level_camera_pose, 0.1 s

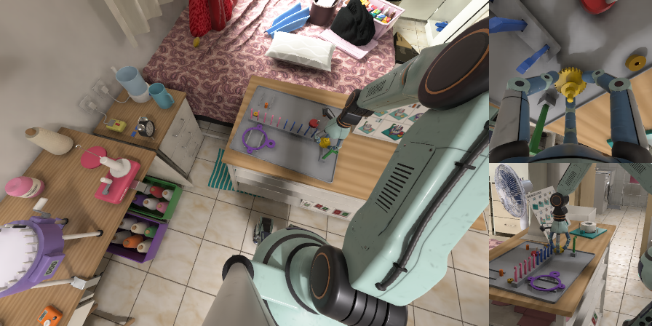R 375 667 366, 0 100 0, 100 0 -4, 43, tips 0 -29 146, 25 14 146, -26 15 146. Base. Camera 704, 0 93 36, 100 0 0
R594667341500600500600500496043t500500500i500500500m500500500 B500500500

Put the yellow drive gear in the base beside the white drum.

R594662341500600500600500496028t500507498i491495497m509495497
